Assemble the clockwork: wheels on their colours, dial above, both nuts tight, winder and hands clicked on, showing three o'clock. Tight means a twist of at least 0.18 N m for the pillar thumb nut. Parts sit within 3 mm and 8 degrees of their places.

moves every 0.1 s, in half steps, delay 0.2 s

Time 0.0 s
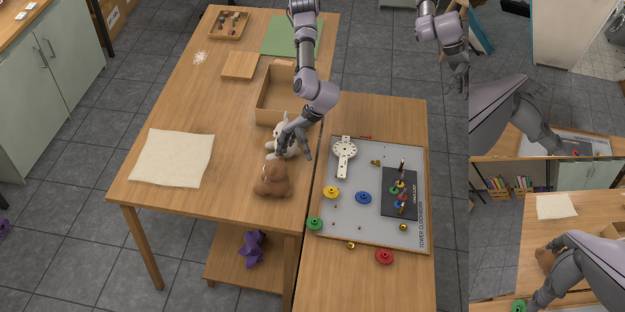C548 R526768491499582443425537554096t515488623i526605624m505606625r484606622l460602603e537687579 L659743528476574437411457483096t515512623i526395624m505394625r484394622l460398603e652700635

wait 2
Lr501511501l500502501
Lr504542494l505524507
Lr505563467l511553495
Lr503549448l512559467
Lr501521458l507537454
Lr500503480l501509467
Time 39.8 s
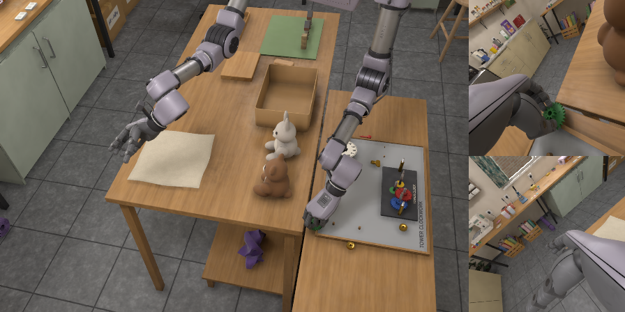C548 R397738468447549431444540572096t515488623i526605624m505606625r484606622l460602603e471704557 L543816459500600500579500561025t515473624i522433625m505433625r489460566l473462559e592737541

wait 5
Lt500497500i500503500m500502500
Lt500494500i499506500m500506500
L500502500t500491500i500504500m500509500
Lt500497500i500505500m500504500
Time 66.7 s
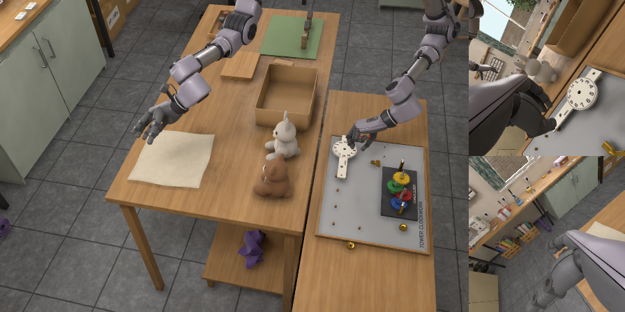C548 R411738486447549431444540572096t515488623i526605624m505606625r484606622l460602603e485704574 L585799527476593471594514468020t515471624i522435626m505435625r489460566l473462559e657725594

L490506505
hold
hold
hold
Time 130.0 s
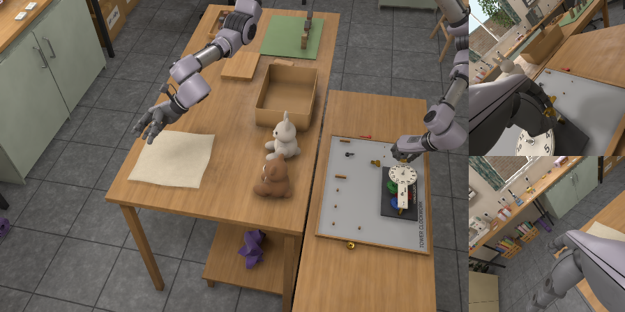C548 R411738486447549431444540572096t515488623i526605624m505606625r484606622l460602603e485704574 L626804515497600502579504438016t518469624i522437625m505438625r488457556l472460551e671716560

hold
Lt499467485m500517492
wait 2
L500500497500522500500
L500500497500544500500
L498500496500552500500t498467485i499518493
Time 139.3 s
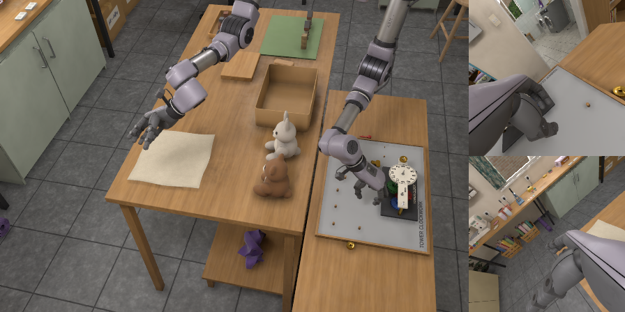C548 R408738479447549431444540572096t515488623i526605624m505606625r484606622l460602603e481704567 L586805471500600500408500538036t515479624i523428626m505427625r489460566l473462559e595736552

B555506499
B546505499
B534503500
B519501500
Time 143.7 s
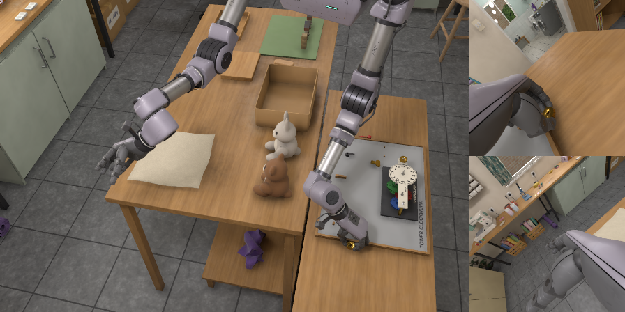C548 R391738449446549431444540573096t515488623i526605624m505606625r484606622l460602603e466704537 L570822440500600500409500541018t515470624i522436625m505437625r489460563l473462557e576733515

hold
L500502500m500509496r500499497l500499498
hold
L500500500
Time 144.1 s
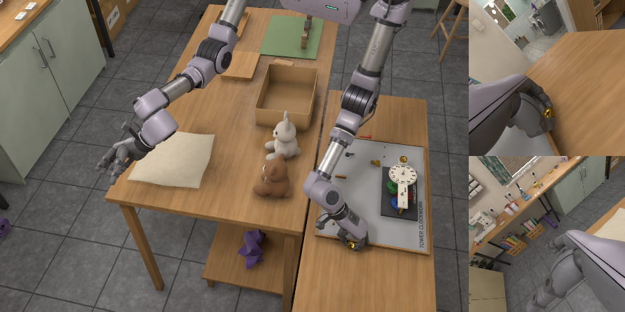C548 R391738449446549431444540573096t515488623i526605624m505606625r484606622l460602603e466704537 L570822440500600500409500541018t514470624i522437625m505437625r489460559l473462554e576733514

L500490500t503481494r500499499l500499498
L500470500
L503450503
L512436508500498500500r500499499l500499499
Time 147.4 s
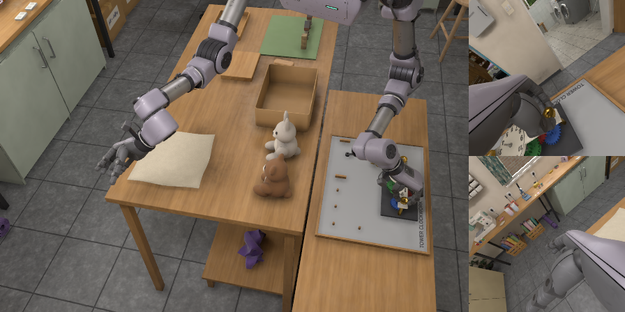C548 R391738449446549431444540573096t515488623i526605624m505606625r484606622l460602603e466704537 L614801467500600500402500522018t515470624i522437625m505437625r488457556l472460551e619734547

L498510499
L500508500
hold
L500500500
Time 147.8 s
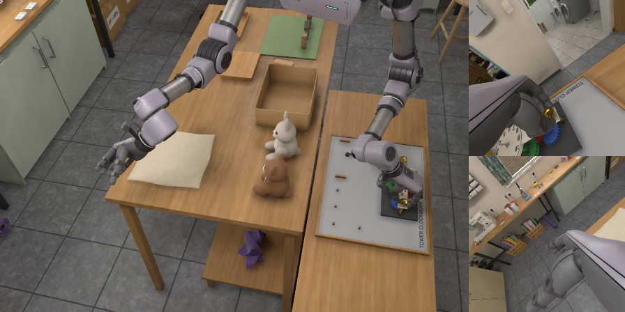C548 R391738449446549431444540573096t515488623i526605624m505606625r484606622l460602603e466704537 L614803468500600500402500522018t515470624i522437625m505437625r488457556l472460551e619734547

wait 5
L500500500497544497500
L499500502497590495500
L500500503497608495500t504481494
L500502500498608499500
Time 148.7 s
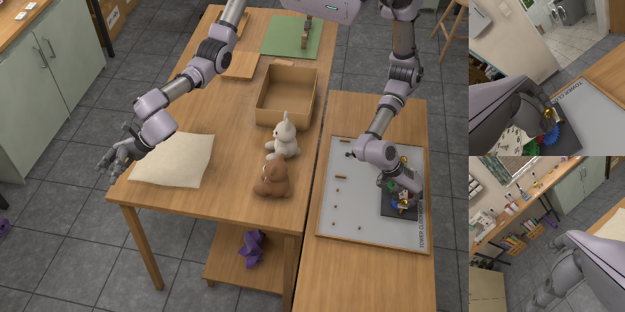C548 R391738448446549431444540573096t515488623i526605624m505606625r484606622l460602603e466704537 L614803467501600499406501533018t514470624i522437625m505437625r488457556l472460551e620734550

L502500501499610502500
L502500501499612502500
L502500501499610502500
L502500501499606502500
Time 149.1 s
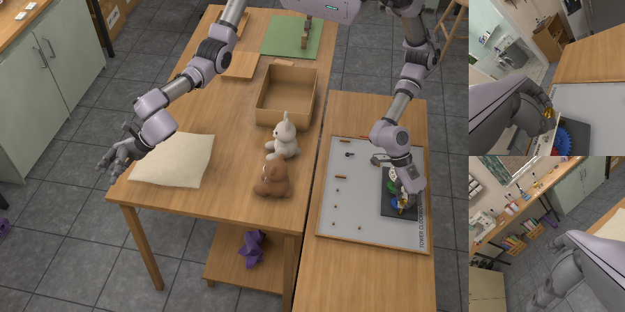C548 R391738449446549431444540573096t515488623i526605624m505606625r484606622l460602603e466704537 L614803468502600497458503591018t516470624i522437626m505438625r488457556l472460551e636724560

L502500501499590502500
L500500500499572502500
L500502500502564501500
L503502500502562501500
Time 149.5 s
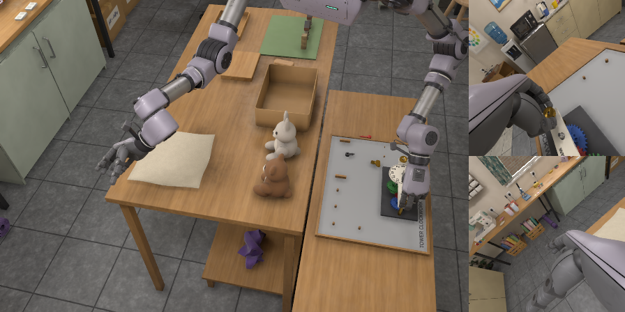C548 R391738449446549431444540573096t515488623i526605624m505606625r484606622l460602603e466704537 L615803468499600496538504593018t516470624i522437626m505437625r488457556l472460551e656711552

L503500500500562500500t501482494i499511496m500508497
L502502501501560498500
L502502501501560498500
L502502501501568498500
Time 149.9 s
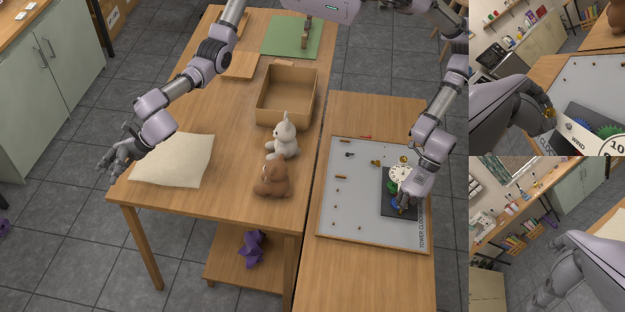C548 R391738449446549431444540573096t515488623i526605624m505606625r484606622l460602603e466704537 L615803468497600497571504570018t516470624i522437626m505438625r488457556l472460551e663705542

L500502500503574500500
L500500500502578501500
L501500498502588501500
L501502498503602500500
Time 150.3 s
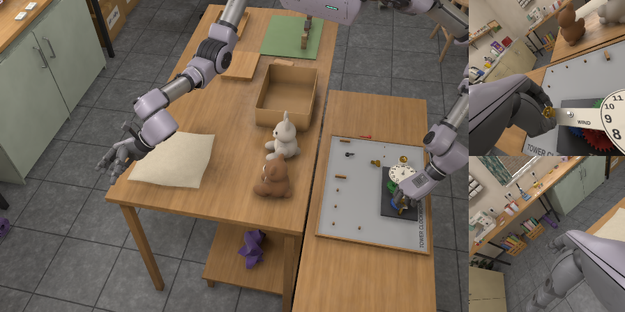C548 R391738449446549431444540573096t515488623i526605624m505606625r484606622l460602603e466704537 L615803468497600499598503522018t516470624i522437625m505437625r488457556l472460551e666700523

L501502498503608500500
L500500500501610498500
L500502500501612498500t500482495
L498502499503610497500
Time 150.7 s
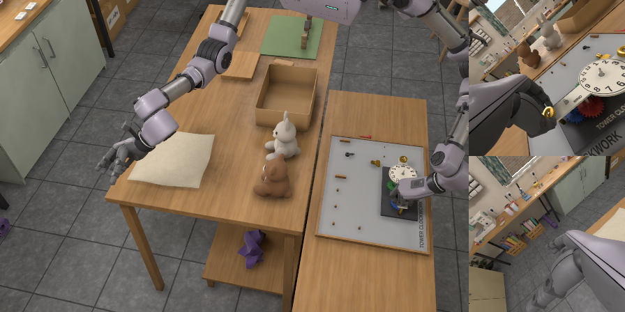C548 R391738449446549431444540573096t515488623i526605624m505606625r484606622l460602603e466704537 L615803468496600500591504459018t516470624i522437625m505437625r488457556l472460551e658708516

L498502499501610496500
L498502499500602497500
L498500499503564497500
hold
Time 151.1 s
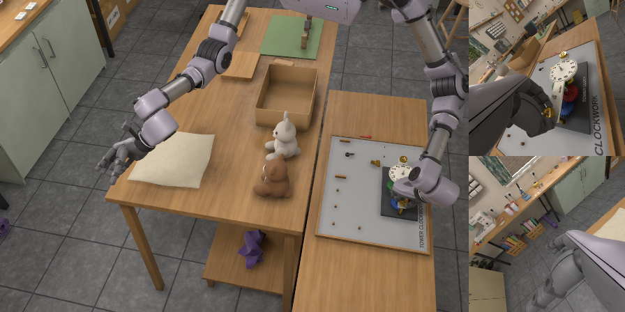C548 R391738449446549431444540573096t515488623i526605624m505606625r484606622l460602603e466704537 L615803468497600502532503405018t515470624i522437625m505437625r488457556l472460551e639722512

hold
L500500500500500497500
hold
Lt501486496i499509498m500506498
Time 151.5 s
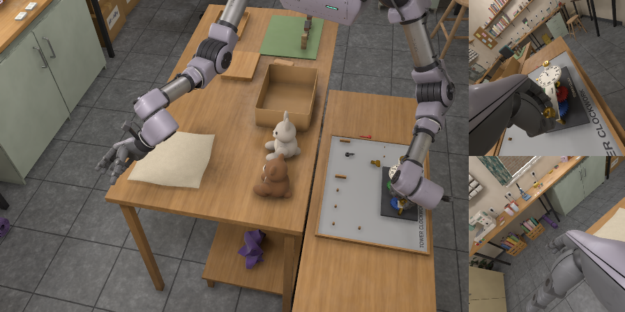C548 R391738449446549431444540573096t515488623i526605624m505606625r484606622l460602603e466704537 L615803467499600504505504400018t514470624i522437625m505437625r488457556l472460551e631727512

L500502500500498500500t500495499i500503499m500502499
L500502500500492500500t500501500i500499500m500499500
L500502500500482500500
L500502500500468500500t500501500i500499500
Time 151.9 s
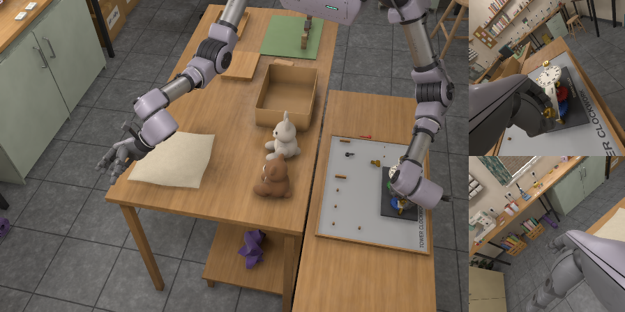C548 R391738449446549431444540573096t515488623i526605624m505606625r484606622l460602603e466704537 L615803467500600503505503400018t514470624i522436626m505437625r488457556l472460551e631727512

L502500501500436500500t500501500m500499500
L502500501500406500500t500503500i500497500m500497500
L503498503500390500500t500504500i500496500m500496500
L500498503499388502500r500500501l500500501
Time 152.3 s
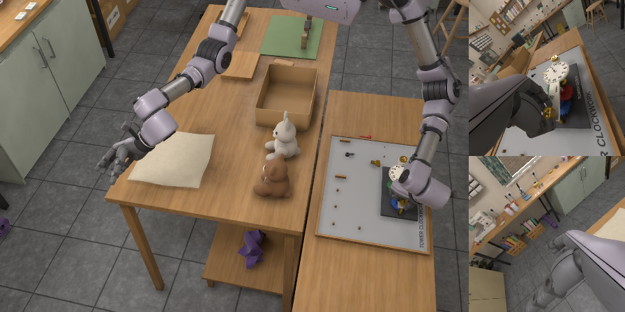C548 R391738449446549431444540573096t515488623i526605624m505606625r484606622l460602603e466704537 L615803468499600503532503405022t514472624i522434626m505435625r488457556l472460551e638723512

L500498503500388503500t501502500i500499500m500498500r500501505l500501504
L502500501500388503500t501500500r500503506
L502500501499386502500r500502507l500501504
L500502503499390502500r500501505l500501504
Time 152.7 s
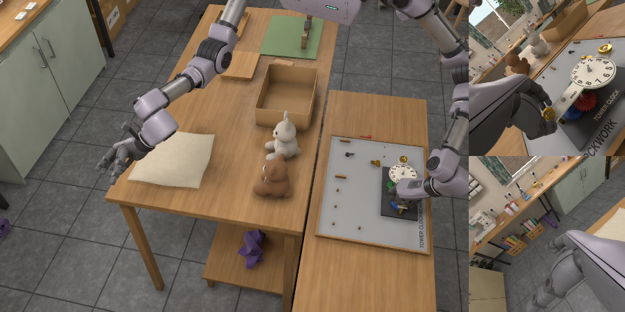C548 R391738449446549431444540573096t515488623i526605624m505606625r484606622l460602603e466704537 L615803468498600501595503468030t515476624i522431626m505431626r488458559l472460553e661706518

L499500504499410502500l500501504
L497500503499426502500r500500502l500501503
L497498500497438500500
L497500500497438500500
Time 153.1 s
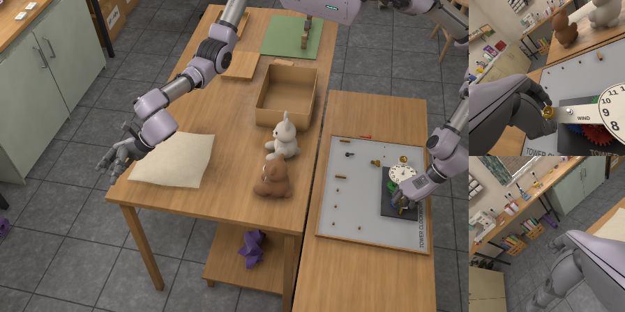C548 R391738449446549431444540573096t515488623i526605624m505606625r484606622l460602603e466704537 L615803468498600500594502534030t515476624i522431626m505431626r489460565l473462558e666700527

L497500500497438500500
L497500500497440500500
L496500502497440500500
L497500503498438499500
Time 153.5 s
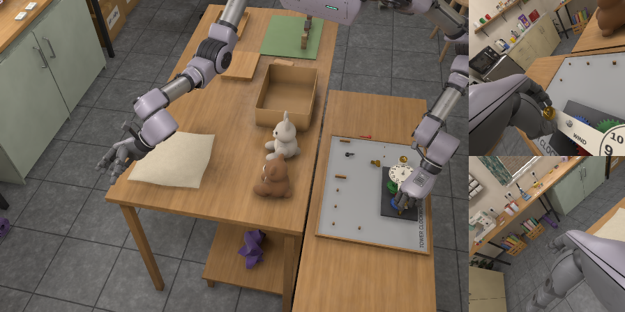C548 R391738449446549431444540573096t515488623i526605624m505606625r484606622l460602603e466704537 L615803468498600499569503572029t515476624i522431626m505431626r489460566l473462559e662706543

L497500500498432499500
L498502499498428499500
L497502497497420500500
L497500497498402499500
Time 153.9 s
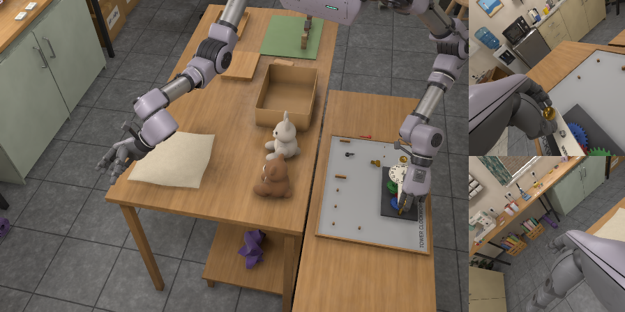C548 R391738449446549431444540573096t515488623i526605624m505606625r484606622l460602603e466704537 L615803468499600498528503596029t515476624i522431626m505431626r489460566l473462559e653713554

L497500497498390499500
L497500497500388500500
L498500499500386500500
L500500500501388498500
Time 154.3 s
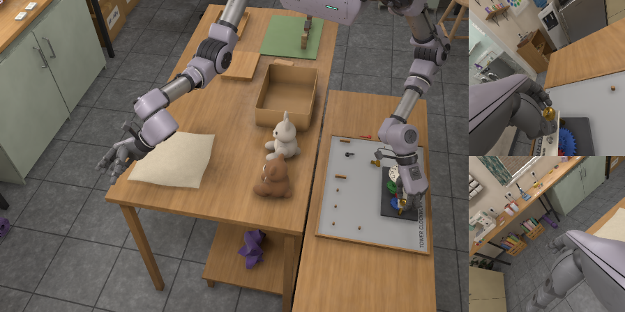C548 R391738449446549431444540573096t515488623i526605624m505606625r484606622l460602603e466704537 L614803468501600497451504587029t515476624i522431626m505431626r489460566l473462559e632727559

L498500499501388498500
L500500497503388500500
L500500497503388500500
L501500498503388500500
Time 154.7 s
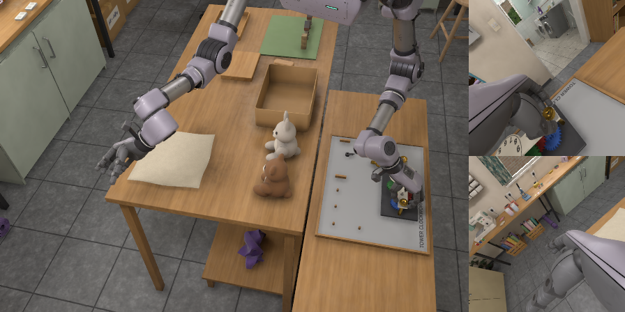C548 R391738449446549431444540573096t515488623i526605624m505606625r484606622l460602603e466704537 L614803468503600498406503533029t515476624i522431626m505431626r489460566l473462559e619734550

L501500498503414500500
L501498498503458500500
hold
L500502503503500500500
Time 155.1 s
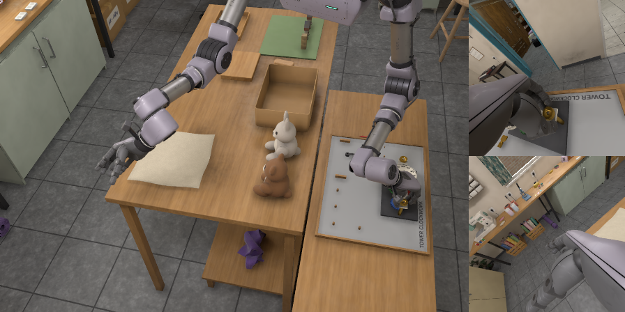C548 R391738448446549431444540573096t515488623i526605624m505606625r484606622l460602603e466704537 L614803467503600500409503458029t515476624i522431626m505431626r489460566l473462559e613736532

hold
hold
Lt500496500i500504500m500504500
Lt500495500i499506500m500505500
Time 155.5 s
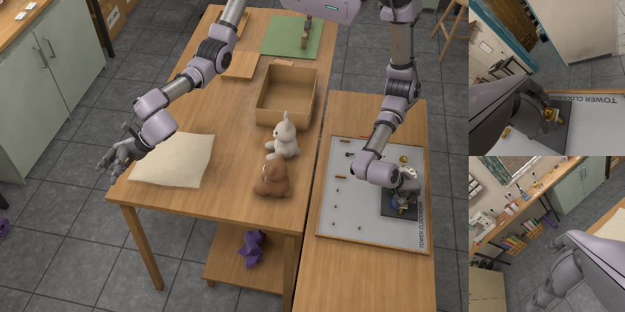C548 R391738449446549431444540573096t515488623i526605624m505606625r484606622l460602603e466704537 L615803467503600501411504454029t515476624i522431626m505431626r489460566l473462559e613736530

Lt500495500i499506500m500506500
Lt500498500i500502500m500502500
Lt501494498i500503498m500503498r500500499
Lt501487496i500506497m500505497r500500497l500500498
Lt502483495i499509497m500507497
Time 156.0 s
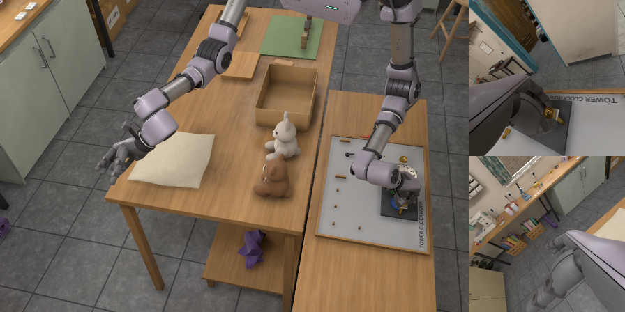C548 R391738449446549431444540573096t515488623i526605624m505606625r484606622l460602603e466704537 L615803467503600502411504454020t515471624i522436625m505436625r489460565l473462559e613736530

Lr500500497l500500497
L500498500500524500500r500500497
L500500500500566500500l500500498
L500500500500594500500t501485495m500507497r500500497l500500498
L500498500500606500500
L502498501499608502500r500499497l500499498
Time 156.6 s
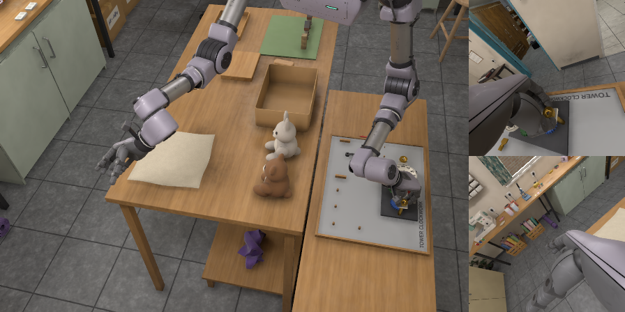C548 R391738449446549431444540573096t515488623i526605624m505606625r484606622l460602603e466704537 L614803467503600501403504474018t515470624i522436625m505436625r489460561l473462556e613736535

L502500501499608502500
L502500501499606502500
L502498501499608502500r500499499l500499498
L502498501499608502500
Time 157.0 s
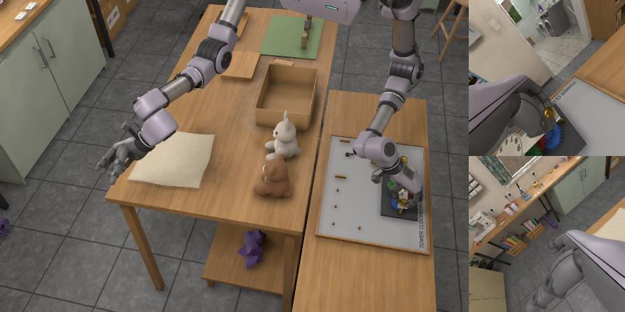C548 R391738449446549431444540573096t515488623i526605624m505606625r484606622l460602603e466704537 L614803468503600499413503550018t515470624i522436625m505437625r488459557l473461553e622732553

L502500501499606502500
L503500500499606502500r500499499l500499499
L503498500500600503500
L503498500500594503500
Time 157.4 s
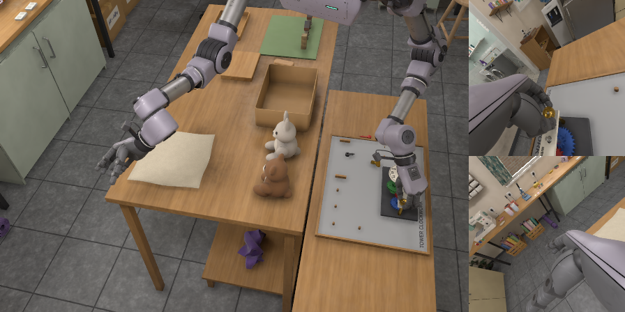C548 R391738449446549431444540573096t515488623i526605624m505606625r484606622l460602603e466704537 L614803468502600497476503597018t515470624i522436625m505437625r488458557l472460551e641722559

L503498500500578503500
L503498500500564503500
L501500498500560503500
L501500498502560501500
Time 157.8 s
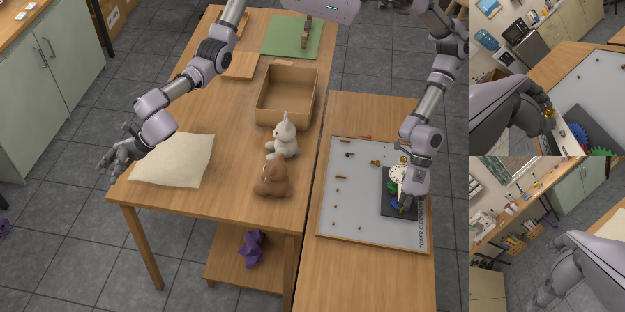C548 R391738449446549431444540573096t515488623i526605624m505606625r484606622l460602603e466704537 L615803468499600497542503591018t515470624i522436625m505437625r488457556l472460551e655712552

L501500498502562501500
L501500498500560500500
L503500500501562498500
L501500498503574500500
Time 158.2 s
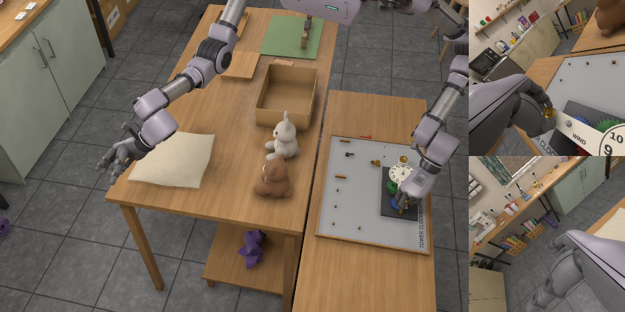C548 R391738449446549431444540573096t515488623i526605624m505606625r484606622l460602603e466704537 L615804468497600498577504563018t515470624i522436625m505437624r488457556l472460551e664704539

L501498498504580501500
L501498498502590501500
L500500497502598501500
L500498497503604500500
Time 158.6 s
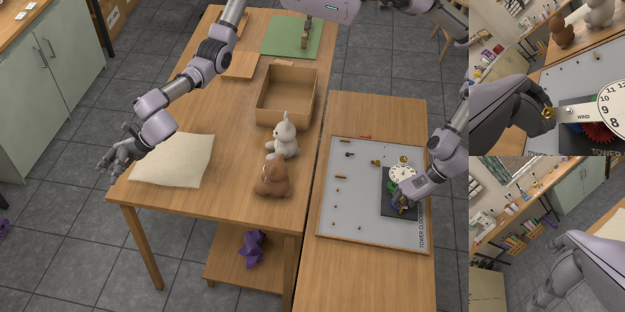C548 R391738449446549431444540573096t515488623i526605624m505606625r484606622l460602603e466704537 L615803468497600499600503508018t515469624i522436625m505436625r488457556l472460551e664702521

L500498497503608500500
L500500497503606500500
L500500497501606498500
L498500499501606498500
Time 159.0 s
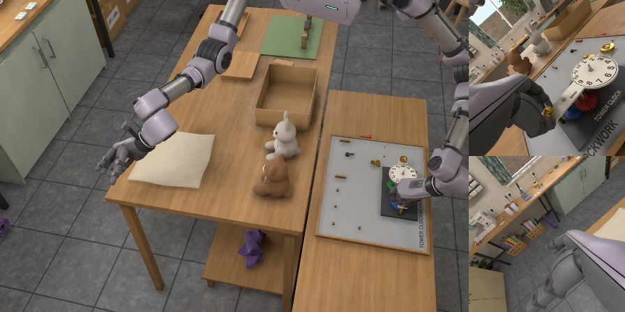C548 R391738449446549431444540573096t515488623i526605624m505606625r484606622l460602603e466704537 L615803468496600501577504436018t515469624i522436625m505436625r488457556l472460551e649715513

L498500499501604496500
L498498499501576496500
L498498499503534497500
hold
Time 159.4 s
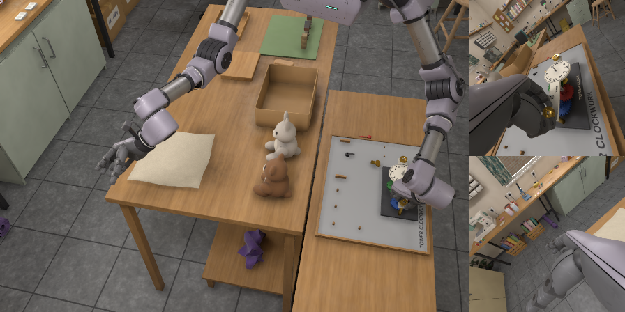C548 R391738449446549431444540573096t515488623i526605624m505606625r484606622l460602603e466704537 L615804467498600503519503402018t515469624i522436625m505436625r488457556l472460551e635725512

L500498500
Lt500487496m500506498
L500500500498498499500t500494498i500504499m500503499
L500500500500494500500t501500500i500499500m500500499
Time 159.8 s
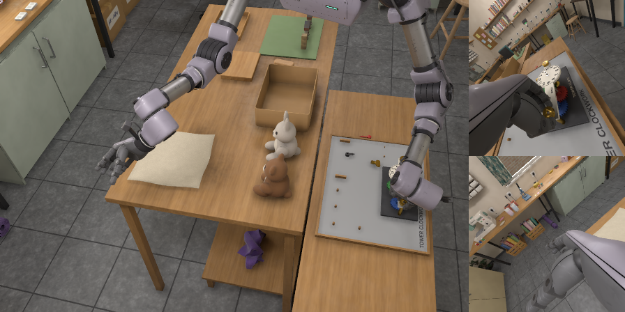C548 R391738449446549431444540573096t515488623i526605624m505606625r484606622l460602603e466704537 L615803467499600504504504400018t515470624i522436625m505436625r488457556l472460551e630727512

L500498500500486500500t501500500m500499500
L501498498500474500500t501500500i500499500
L502500501500446500500t500501500i500499500m500499500
L502500501500414500500t500502500i500498500m500498500
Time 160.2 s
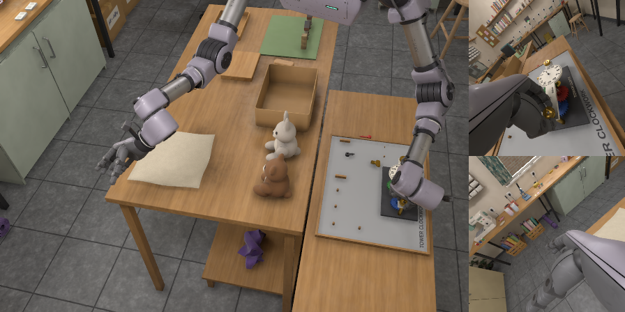C548 R391738449446549431444540573096t515488623i526605624m505606625r484606622l460602603e466704537 L615803467499600504510504401021t515471624i522435625m505435625r488457556l472460551e632726512

L503500503500394500500t500503500i500497500m500497500
L503500503500386500500t500502500i500498500
L500498503500388503500r500501504l500501503
L499498502500386503500t500501500m500499500r500502506l501503505
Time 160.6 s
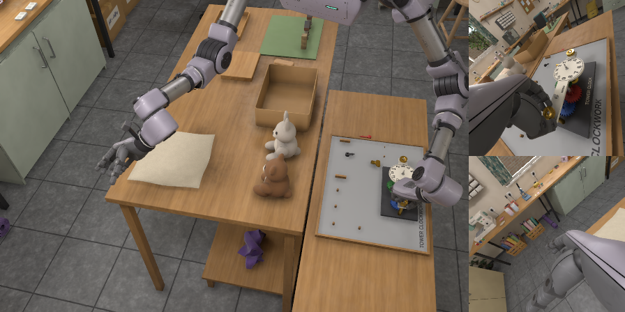C548 R391738449446549431444540573096t515488623i526605624m505606625r484606622l460602603e466704537 L615804468499600503569503428026t515474624i522432625m505433625r488457556l472460551e650715514

L500500500499386502500i500499500r500503507l501502506
L500502503497386500500r500501505l500501505
L500500503499402502500r500500504l500500504
L497498503499422502500
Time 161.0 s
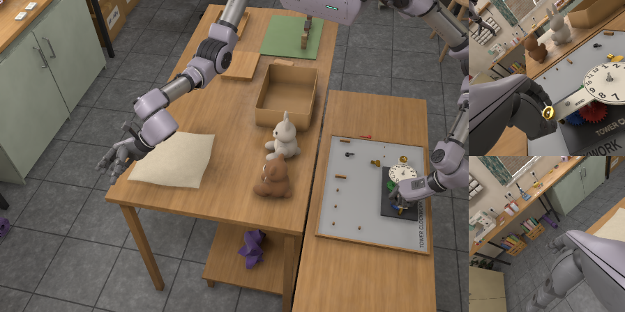C548 R391738449446549431444540573096t515488623i526605624m505606625r484606622l460602603e466704537 L615803468497600501600503492028t515475624i522431625m505431625r489460562l473462555e662704520

L497500500497436500500
L496500502497438500500r500500501
L497500500497440500500
L497500500497440500500
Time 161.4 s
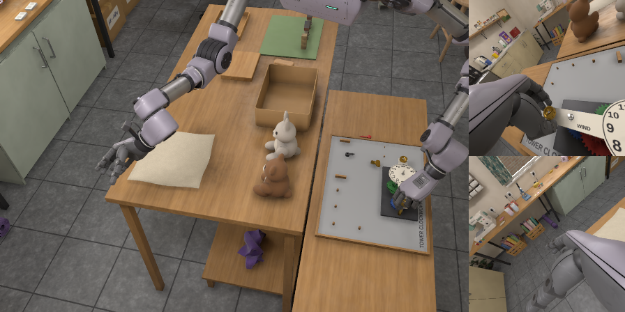C548 R391738448446549431444540572096t515488623i526605624m505606625r484606622l460602603e466704537 L615804468498600500585502552029t515475624i522431625m505431625r489460565l473462559e666702533

L497500500497440500500
L497500500498438499500
L497500500498434499500
L497502500498428499500
